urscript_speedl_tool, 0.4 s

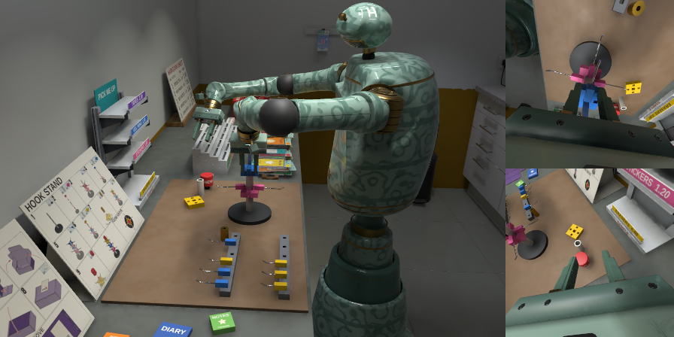R -196 553 1652, -26 71 -66, -93 0 38, 45. L -9 549 1337, 1 96 26, -100 0 5, 30. Base. Camera 1549, 0 38 92, 100 0 0

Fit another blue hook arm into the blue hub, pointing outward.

speedl(in_tool([0.000, 0.000, 0.000, 0.00, 0.00, 0.00]), a=5) # right
rq_move(151) # right
speedl(in_tool([0.000, -0.001, -0.020, 0.00, 0.00, 0.00]), a=5) # left
rq_move(186) # left
set_base([0.000, 0.000, 0.000])
